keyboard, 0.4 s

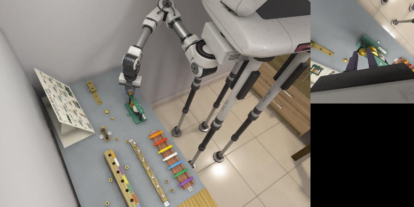R -48 938 751, 0 100 0, 99 0 -15, 26. Base. Camera 1056, 8 81 59, 100 -10 0

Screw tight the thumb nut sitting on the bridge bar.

> w1 q40
